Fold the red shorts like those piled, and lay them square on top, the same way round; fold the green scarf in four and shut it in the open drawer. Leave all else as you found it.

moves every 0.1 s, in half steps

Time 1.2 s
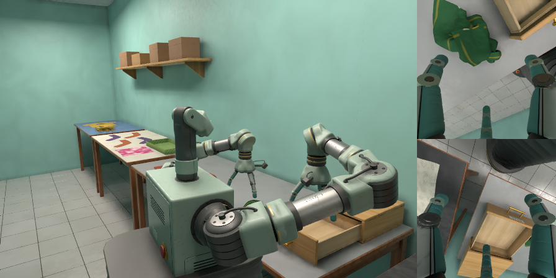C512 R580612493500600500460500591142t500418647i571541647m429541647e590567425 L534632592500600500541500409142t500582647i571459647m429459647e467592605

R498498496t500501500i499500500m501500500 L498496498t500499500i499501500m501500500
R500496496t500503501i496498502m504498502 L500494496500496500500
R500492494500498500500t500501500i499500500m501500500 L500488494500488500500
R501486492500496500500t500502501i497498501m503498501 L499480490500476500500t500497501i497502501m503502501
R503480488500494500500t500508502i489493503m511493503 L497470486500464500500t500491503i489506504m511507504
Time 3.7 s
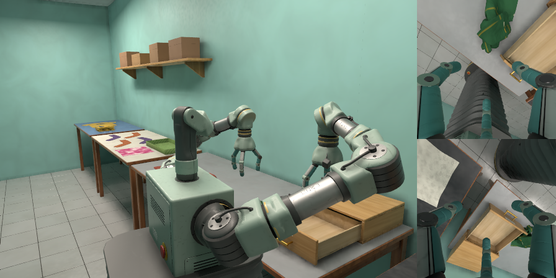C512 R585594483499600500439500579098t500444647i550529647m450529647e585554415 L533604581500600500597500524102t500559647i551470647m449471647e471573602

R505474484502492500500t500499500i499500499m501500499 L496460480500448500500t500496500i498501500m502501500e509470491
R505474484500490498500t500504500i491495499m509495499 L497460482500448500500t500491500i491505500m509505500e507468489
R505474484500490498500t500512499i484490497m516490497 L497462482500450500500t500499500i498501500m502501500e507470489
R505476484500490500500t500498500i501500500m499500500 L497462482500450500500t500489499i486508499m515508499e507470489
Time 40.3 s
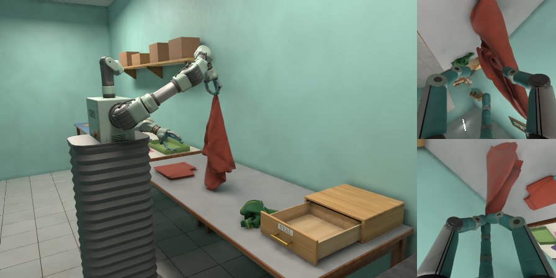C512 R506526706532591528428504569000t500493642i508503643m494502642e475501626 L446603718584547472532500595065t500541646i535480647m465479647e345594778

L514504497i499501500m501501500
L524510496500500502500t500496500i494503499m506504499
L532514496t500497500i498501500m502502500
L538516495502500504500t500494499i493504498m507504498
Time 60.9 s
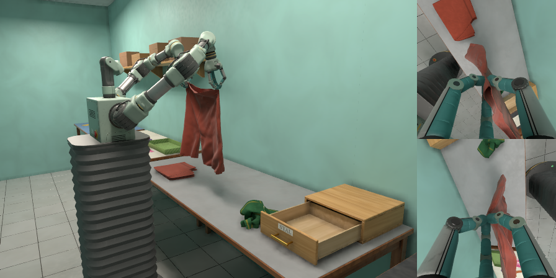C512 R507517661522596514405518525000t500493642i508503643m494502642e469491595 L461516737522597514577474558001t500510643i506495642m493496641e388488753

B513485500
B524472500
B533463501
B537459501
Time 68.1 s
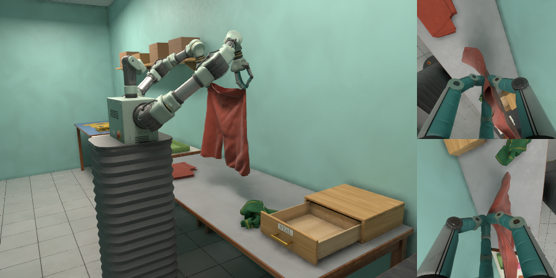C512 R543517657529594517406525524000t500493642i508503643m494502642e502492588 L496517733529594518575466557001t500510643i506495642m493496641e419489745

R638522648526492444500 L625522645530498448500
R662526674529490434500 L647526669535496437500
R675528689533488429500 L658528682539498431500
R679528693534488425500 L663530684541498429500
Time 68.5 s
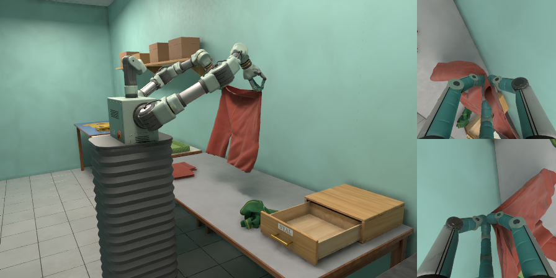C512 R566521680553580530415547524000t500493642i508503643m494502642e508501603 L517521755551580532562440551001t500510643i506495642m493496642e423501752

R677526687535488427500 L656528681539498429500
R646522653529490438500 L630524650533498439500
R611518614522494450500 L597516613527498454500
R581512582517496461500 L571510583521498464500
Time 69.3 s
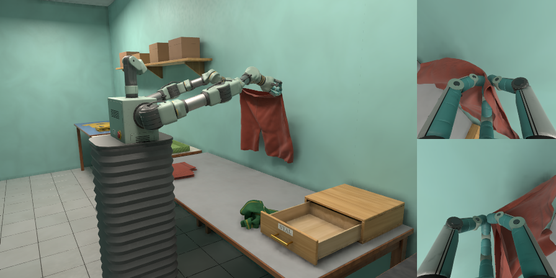C512 R600527716578540548442575532000t500493642i508503643m494502642e509522635 L548528789578540548527409532001t500510643i506495642m492496642e434524755

R470552474498500502500 L468550480498500502500
R459556467496500506500 L460554471496500506500
R453562460495500508500 L453560465495500508500
R434584449493500513500 L434582455493500513500
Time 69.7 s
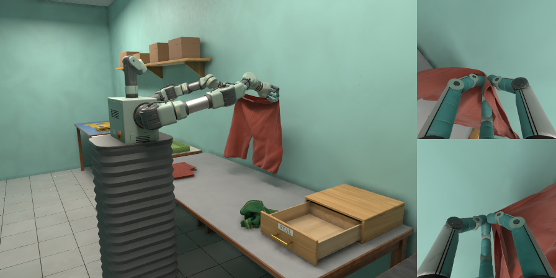C512 R595536712577543548440574530000t500493642i508503643m494502642e514525625 L542536785577543547529410534001t500510643i506495642m492496642e428528760

R417606436489502517500 L417606442489500515500
R398628424488502521500 L396626430487500519500
R385636415486500523500 L383636419486500523500
R375638407484500525500 L375638411484500525500
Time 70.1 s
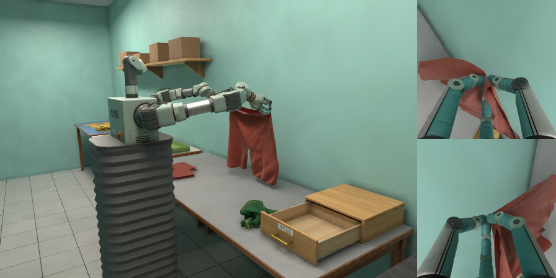C512 R582553703573552545434570527000t500493642i508503643m494502642e518530609 L530553776573551545536415538001t500510643i506495642m492496642e419533768

R370638404482500527500e509528411 L371638408482500527500
R370640404480500530500 L368638406480500530500
R370642404480500532500 L369642408480500532500
R372646404479502534500 L369644408481500534500
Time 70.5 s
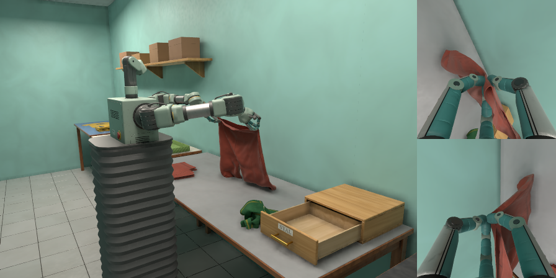C512 R560578688563567539423561520000t500493642i508503643m494502642e519535595 L508578761564567539549426546001t500510643i506495642m492496642e410539774

R372650406479502534500 L371648410481500536500
R372652406479502534500 L371652410479500536500
R370654406479500534500e499556460 L371654410479500534500
R370654406479500534500 L371654410479498534500
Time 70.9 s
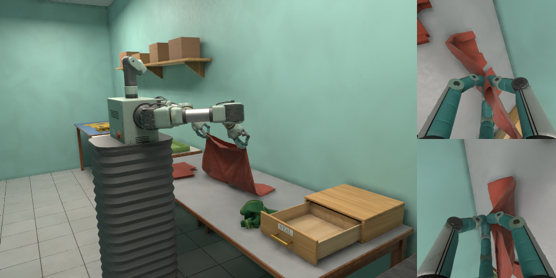C512 R541602674551580531414549515000t500493642i508503643m494502642e519542587 L488602747551581531561441553001t500510643i506495642m492496642e407547776

R370656406479500536500 L371654408479500534500
R373654407477500536500 L373654407479500536500
R373654407477500538500e492574479 L373654409477500538500e497586488
R375654409475500540500e491574483 L375654409475500540500e497586486
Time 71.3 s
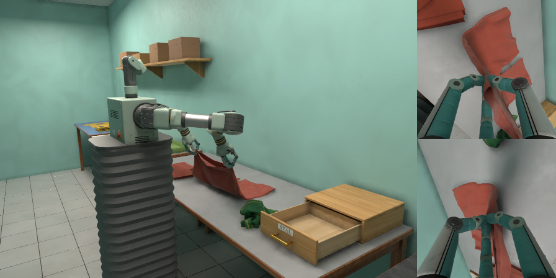C512 R521626659534592521406533510000t500493642i508503643m494502642e519553582 L469626733534591521570460559001t500510643i506495642m492496642e405559775

R375654409475500542500e487580485 L373654411475500542500e492594481
R375654409473500542500e483586487 L373654409473500542500e488602477
R373654409473500542500e479590490 L373654411475500542500
R381642417475500540500e477586494 L383642417475500540500
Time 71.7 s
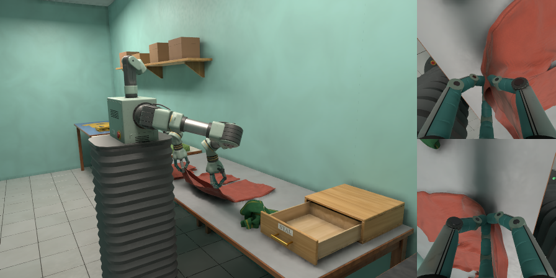C512 R501651645513599508401512507000t500493642i508503643m494502642e516565579 L449651719513599508576485563001t500510643i506495642m492496642e404574772

R396626426477500538500e478576498 L396626426477500538500
R417600442480500532500e482562499 L415600442479500534500
R436576455484500527500e484548503 L436576457484500525500
R458548471e490532503 L458548471489500517500
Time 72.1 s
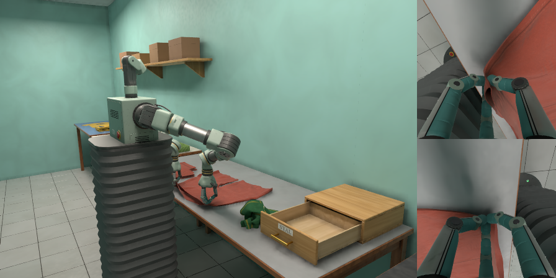C512 R488667636496600498400496506000t500493642i508503643m494502642e513576579 L436667710496600498577505563001t500510643i506496642m492496641e402587767

R477526484495500510500
hold
hold
hold
hold
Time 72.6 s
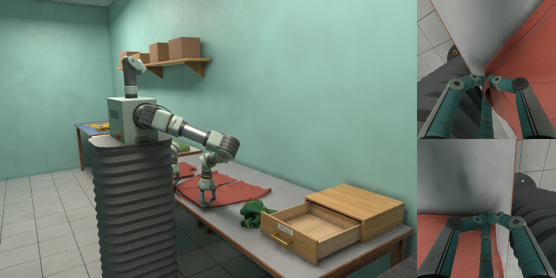C512 R486669635493600496400493506000t500493642i508503643m494502642e512578579 L434669709493600496577508563001t500510643i506496642m492496641e401589766

R498496498
R498498498t500521485i471485474m528485475 Lt500477484i474516475m527515476
Rt500509493i483492486m516492487 Lt500489493i485510488m516509489
Rt500489502i504504500m494505501 Lt500508501i507497501m495497502
Rt500478504i517512503m481513504 Lt500520503i520490504m482489505
Rt500476505i519514504m478515505 Lt500521503i522488504m479487505
Rt500484503 Lm483490504
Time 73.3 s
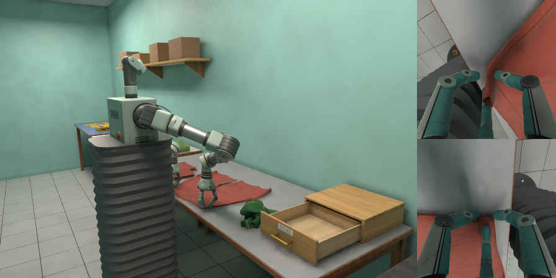C512 R486669635493600496400493506038t500472646i523513646m477513646e512578578 L434669709493600496577508563038t500529646i523487646m477487646e401589766

Rt500495501i507504502m493505502 Lt500505501i507496501m493496501
Rm499501501 Lm499499500
Rm501499500 Lt500499500
Lt500499500
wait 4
R498498502
hold
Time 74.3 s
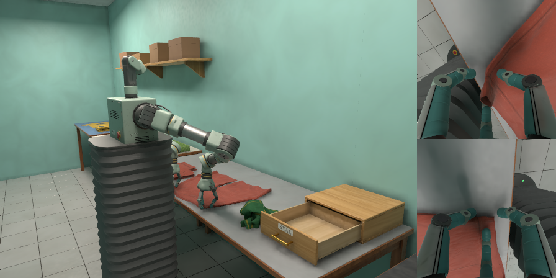C512 R486669635493600496400493506045t500470647i526515647m474515647e512578579 L434669709493600496577508563045t500530647i527485646m474484646e401589766

hold
hold
R498494498t500499500m500501500 L492498507t500501500
R500492496t500498500i502501500m498501500 L487496515t500502500i501499500m498499500
R501482492 L480492528
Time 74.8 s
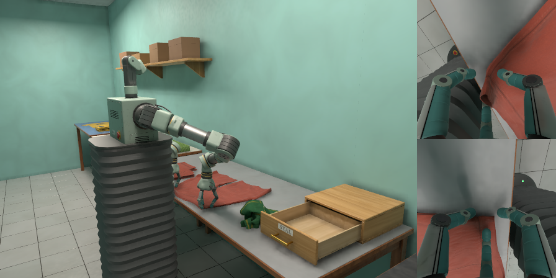C512 R487669635493600496400493506047t500469647i527516647m473516647e512578579 L433669710493600496577508563047t500531647i527485646m473484646e400589767

R501474490t500498500m498501500 L475486536t500502500i502499500m498499500
R501466492500502498500 L475478538500498500500
R502458494500506498500t500498500i502501500m498501500 L479472538500494498500t500502500i502499500m499499500
R502444500502510496500 L489458535502488498500
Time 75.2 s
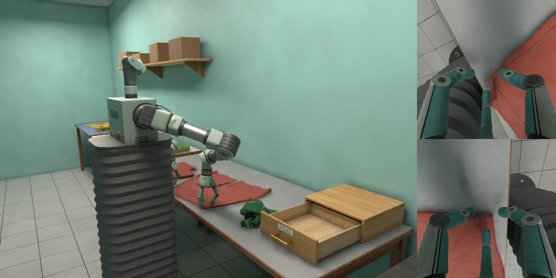C512 R487664634493600496401494508051t500467647i529517647m471516647e513576577 L430666716494600496576507565051t500533647i529483646m471483647e394586770

R504432504502516496500t500498500 L497442536502480496500t500502500m498499500
R507416510502520494500m499501500 L509422539504476496500m499500500
R509406513502522494500i501500500m499501500e514450497 L519408543504474496500i501499500m498500500
R511396517504524494500e514442501 L530396546506474496500t500501500m499500500
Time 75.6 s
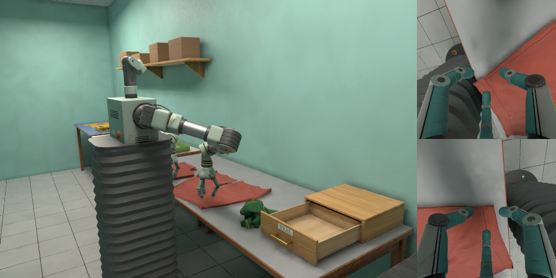C512 R488652635496600498402497518054t500465647i530517647m470517647e514570575 L432655722496600497568505573053t500535647i530483646m470483647e390579774

R513394519504524494500t500499500i501501500m499501500 L536392545504474496500t500501500i502499500m499499500
R514394521504524494500 L540392545504472494500
R514398521502524494500 L542398545504472494500
R514404523502526494500 L544404545504470494500
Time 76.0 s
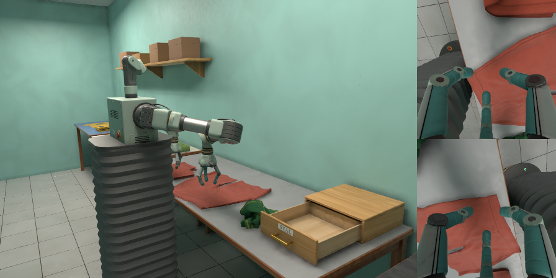C512 R491636639499600500405499531055t500464647i531518647m469518647e516561575 L438639729500600499556501583056t500536647i531482646m469482647e389569778

R514408525502526496500 L546408547504468494500
R514412527504528496500 L550412548504468494500
R514414529504528496500 L554414550503466492500
R515416533504530496500 L558416550501466492500
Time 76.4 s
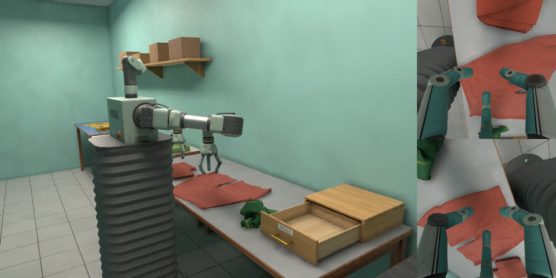C512 R494622643502600501410501544056t500464647i531518647m469518647e517555577 L446625737503600501541498591056t500536647i531482646m469482647e389562779

R515418535504530498500 L562416551501466492500
R517418539504530498500 L568418553501466492500
R519420541504528498500 L572420555503466492500
R519420543504528496500 L575420556503466492500e538454495
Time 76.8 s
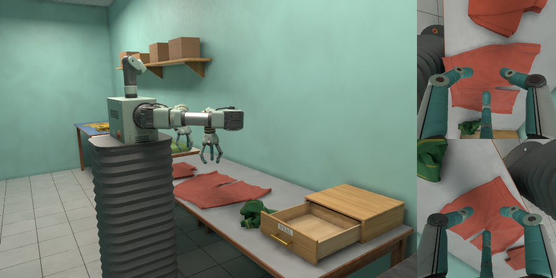C512 R497610649504600503418501558056t500464647i531518647m469518647e519549581 L457613745507600503524496597056t500536647i531482646m469482647e391556780

R519422545504528496500 L579420558503466492500
R520424547504530496500 L583422560501466492500
R518426547504530498500 L585426560501466492500
R515436541504526498500 L576436552502470494500
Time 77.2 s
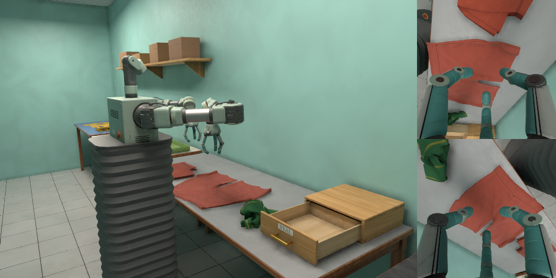C512 R500599657506600504429502570056t500464647i531518647m469518647e520543587 L470602755510599505505494600056t500536647i531482646m469482647e398549779

R513450535504520498500 L561448541502476496500
R508468521502512498500 L540466525502486496500
hold
L506490504
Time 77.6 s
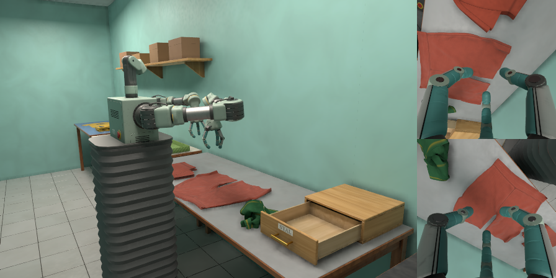C512 R502594660507600504433502575056t500464647i531518647m469518647e520539591 L477597759511599506497494600056t500536647i531482646m469482647e403545777

hold
hold
hold
B500501500
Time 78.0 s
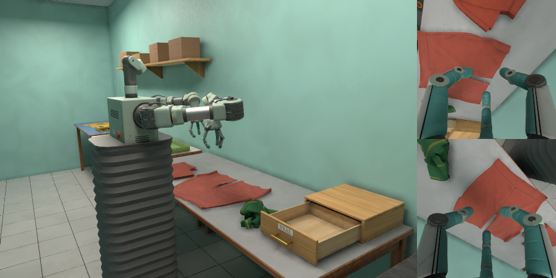C512 R502594661508600505434502575056t500464647i531518647m469518647e520539591 L477597759512599507497494600056t500536647i531482646m469482647e403545777

B499509500
B497523500
B495535501
B495539501
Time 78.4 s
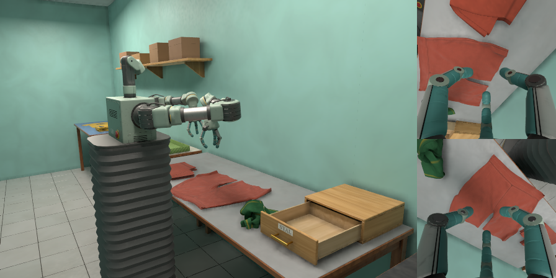C512 R496594667507600505434501575056t500464647i531518647m469518647e515539598 L471597766511599507497493600056t500536647i531482646m469482647e397545783

B495533501
B497519500
hold
hold
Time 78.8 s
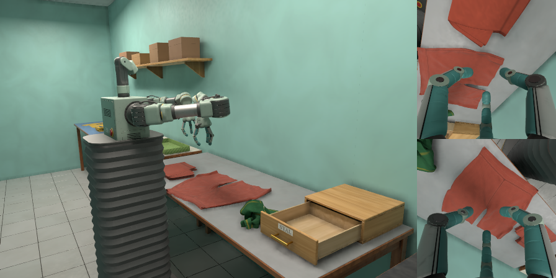C512 R489593676508600504433503574056t500464647i531518647m469518647e509539605 L464597775512599506497495600056t500536647i531482646m469482647e392545790

hold
hold
hold
hold
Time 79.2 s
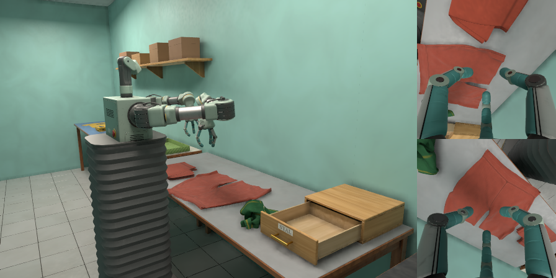C512 R492594672507600505433501575056t500464647i531518647m469518647e509539604 L467597771511599507497493600056t500536647i531482646m469482647e392545790

hold
hold
hold
hold
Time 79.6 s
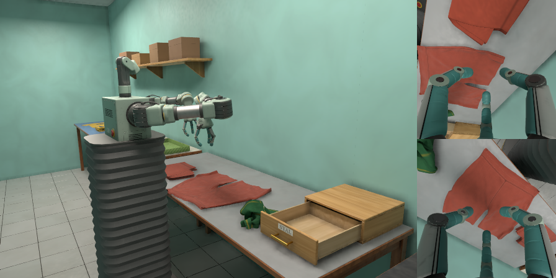C512 R491594674508600504433502575056t500464647i531518647m469518647e509539605 L466597773512599506497494600056t500536647i531482646m469482647e392545790

hold
hold
hold
hold
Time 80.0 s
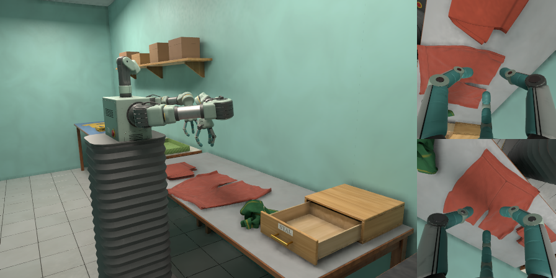C512 R491594674508600505433502575056t500464647i531518647m469518647e509539605 L466597772512599507497494600056t500536647i531482646m469482647e392545790

R496500500 L496500500
R498510498e500512502 L498508498e506512498
R500522496e500526502 L500520496e506526498
R500536496e500540502 L500536496e506540498
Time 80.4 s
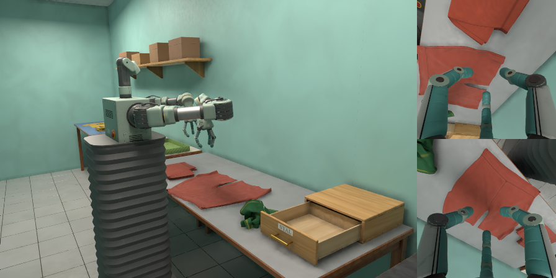C512 R491596674508600504433502575056t500464647i531518647m469518647e509540605 L466599773512599507497494600056t500536647i531482646m469482647e392547790

R500548498e500552502 L500548498e506552498
R498560498e500562502 L498560498e506562498
R498570498e500570502 L498570498e506570498
R498570498e500572502 L498570498e504570498
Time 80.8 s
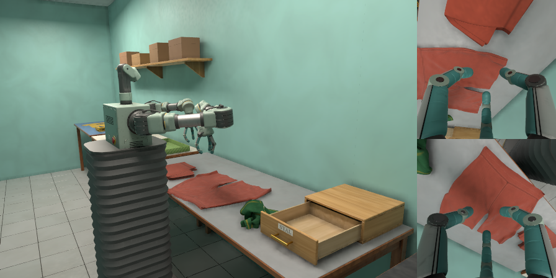C512 R491605674508600504433502575056t500464647i531518647m469518647e509549605 L466607773512599506497494600056t500536647i531482646m469482647e392555790

R498564498e500568502 L498564498e506568498
R498562498e500566502 L498562498e504566498
R498560498e500566502 L498560498e506566498
R498560498e500566502 L498560498e506566498
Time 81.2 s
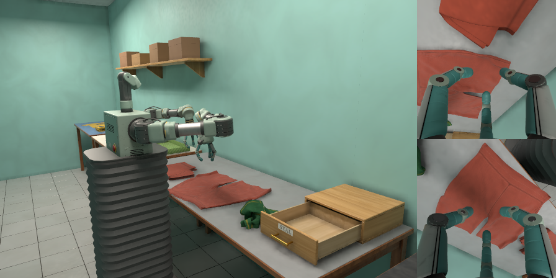C512 R491616674508600504433502575056t500464647i531518647m469518647e509559605 L466619773512599507497494600056t500536647i531482646m469482647e392566790

R498560498e500566502 L498560498e506566498
R498560498e500564502 L498560498e506564498
R498560498e500562502 L498558498e506562498
R498556498e500560502 L498554498e506560498
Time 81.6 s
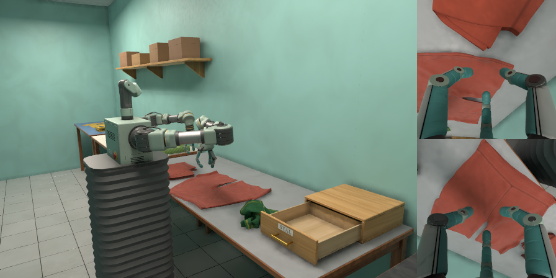C512 R491626674508600504433502575056t500464647i531518647m469518647e509569605 L466629773512599507497494600056t500536647i531482646m469482647e392575790

R498554498e500560502 L498554498e506560498
R498556498e500560502 L500556498e506562498
R500556500e500560502 L500554498e506560498
R500558500e500562502 L500558498e506560498
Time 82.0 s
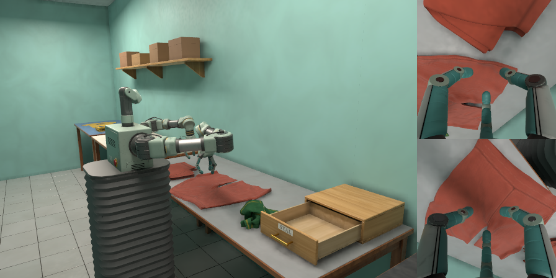C512 R491634674508600505433502575056t500464647i531518647m469518647e509578605 L466637773512599507497494600056t500536647i531482646m469482647e392585790

R500560498e500564502 L498560498e504562498
R498554498e500558502 L498554498e504558498
R498552498e500556502 L498550498e504556498
R498544498e500550502 L498544498e506554500
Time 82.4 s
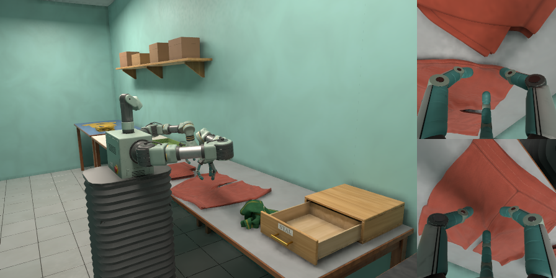C512 R491644674508600504433502575056t500464647i531518647m469518647e509587605 L466646772512599507497494600056t500536647i531482646m469482647e392593790

R498536498e498544502 L498536498e506546500
R498522498 L498524498
R498512498
hold
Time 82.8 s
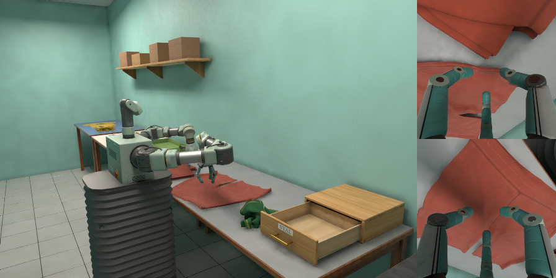C512 R491647674508600505433502575056t500464647i531518647m469518647e509592605 L466650773512599507497494600056t500536647i531482646m469482647e392599790

hold
hold
R487504507500492500500 L504502504i499500500
R473506514500484502500t500502499i498498499m502499499 L513504509500498500500i500500501m500501500
R450510528500472504500t500501500i499499500m501499500 L523506516500496500500t500496499i495502499m505503499
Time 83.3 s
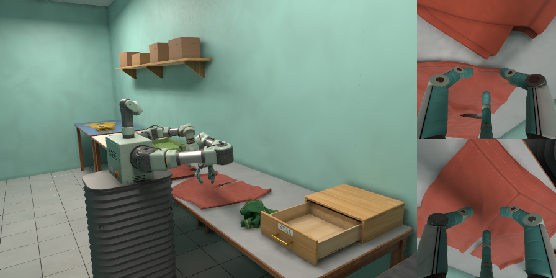C512 R490648674507600505432502574055t500464647i531518647m469518647e509593606 L466651773512599507497494600056t500536647i531482646m469482647e392599790

R435512537498462504500t500501500 L532508522500494498500t500498500i498501500m502501500
R423514544498454504500t500504499i495497499m505497499 L538510525500494498500t500495499i493504498m507504498
R417514546498450504500t500502500i498499500m502499500 L542512527500492498500t500499500i499501500m501500500
R415516547498448506500t500505499i494496498m506496498 L542512527500492498500t500496499i495503499m505503499
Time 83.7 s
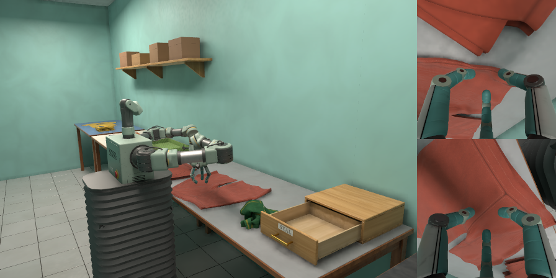C512 R479650681504600505417501556048t500468646i527516646m473516646e509594616 L472652777512599506494494600046t500532646i526485646m474485646e396600788

R415516545500448506500t500501500i500500501m500500501 L542512527500492498500t500500501i501500501m499500501
R415516545500450506500t500503499i495497499m504497499 L542510527502492498500t500497499i497502499m504502499
R415516547500450506500t500499501i501501501m499501501 L542510527502494498500t500500501i501500501m499499501
R417516546498450506500t500503500i496498499m504498499 L542510527502494498500t500497499i496502499m504502499
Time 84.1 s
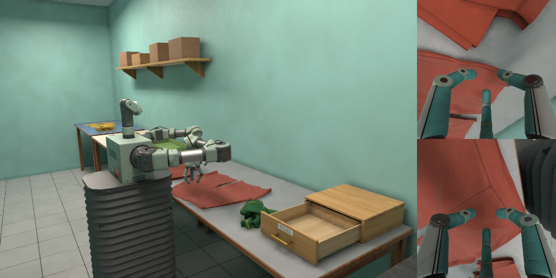C512 R466653688500600505405498532042t500470646i524514646m475514646e508596629 L479654781513599507490494599042t500530646i525486646m476486646e402601786

R417516546498450506500t500501501i501501501m500500501 L542512527500494498500t500499501i500500501m499500501
R417516546498450506500t500503499i496498499m504498499 L542512527500492498500t500497499i496502499m505503499
R415516547500450506500t500499500i501500500m499500500 L542510527500492498500t500499501i500500501m499500501
R415516547500450506500t500501500 L542510525500492498500t500497499i496502499m504502499
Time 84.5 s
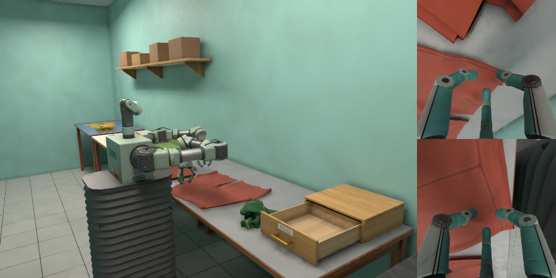C512 R454656696495600503400495505038t500472646i523513646m477513646e504597643 L486657786513599507486495599037t500528646i523487646m478487646e407602783

R415516547500450506500t500499501i501500501m499501501 L542510527502492498500t500499501i500500501m499499501
R415514547500448506500t500504499i495497499m505497499 L542510525t500497499i496502499m504502499
R419514544500450506500t500502500i499500500m501499500 L540510525502494498500t500500501i501499501m499499501
R429512538500456506500t500505498i494497498m506497498 L536508521500494500500
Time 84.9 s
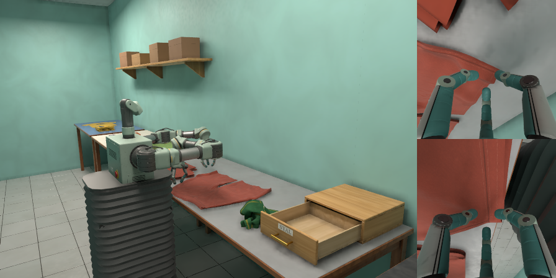C512 R441658703492600501403492478035t500474646i522512646m478512646e498599656 L492659790513599508482495598033t500526646i521488646m479488646e414603779

R442510531500466504500t500499501i501501501m499501501 L527506516500494500500i502499501m498499501
R463506519500478502500t500499501 L519502509
hold
hold
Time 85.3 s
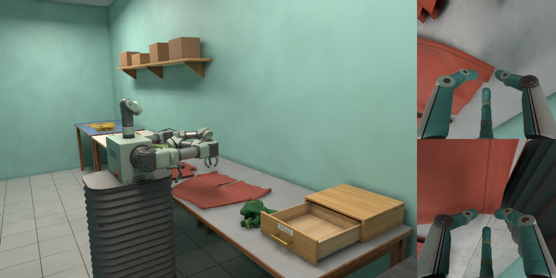C512 R434660708490599500407491464036t500473647i522513647m478513647e493600663 L496660793513599508480495598037t500527647i523487647m478487647e419603775

R496498498
hold
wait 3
R502498496 L500496496
R502498494
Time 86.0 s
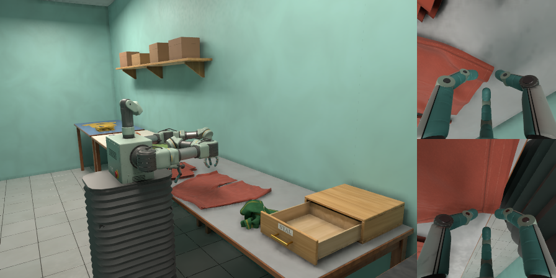C512 R433660708490599500407491463036t500473647i522513647m477513647e493600664 L496660793513599508480495598037t500527647i523487647m478487647e419603775

hold
hold
hold
hold
R496510498 L500508498
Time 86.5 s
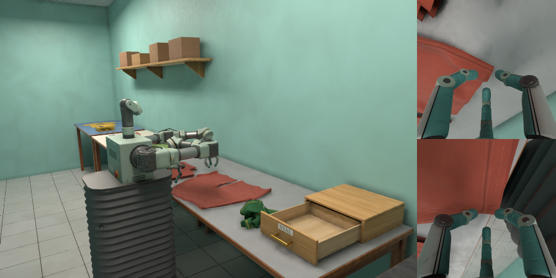C512 R434660707490599500407491464036t500473647i522513647m477513647e493600663 L497660793513599508480495598037t500527647i523487647m478487647e419603775

R494522500500500498500 L500522500
R492538501500500496500 L502538502498500502500
R490546503502500494500 L502548502
R492548501501500492500 L502548502498500504500
